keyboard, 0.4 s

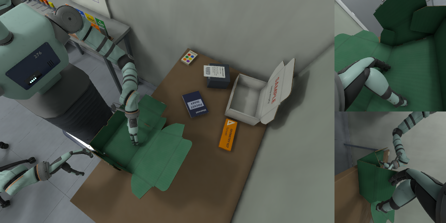R -312 675 90, 79 58 -19, 36 -21 91, 59, tips 12 3 105, 18 76 105, 3 75 105. L -159 780 245, -11 99 -8, -27 4 96, 81, tips 13 8 103, 18 -86 105, 3 -88 105. Base. Camera 1574, 1 90 43, 100 -1 0

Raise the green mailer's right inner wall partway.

R> d14 r4 w11 i3 q2 j2 L> x13
